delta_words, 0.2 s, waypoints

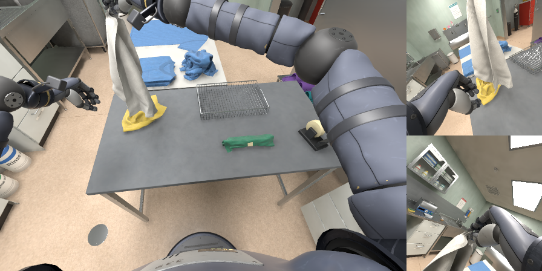R -248 169 545, -71 58 40, -49 -82 31, 0, tips 14 39 125, 21 50 126, 2 49 126, -13 47 122, -27 49 109. L -352 389 403, 23 95 20, 10 18 -98, 12, tips 15 -34 124, 21 -60 126, 4 -60 125, -13 -61 121, -27 -63 109. Base. Head -6 54. Camera 1531, 0 81 58, 100 0 0

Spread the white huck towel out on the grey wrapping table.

R right 0 open 1t506535481i497479490m503490495r500501500l500500500 L open 1t500501500i500500500m500500500r500499500l500500500 B500500500 E499500
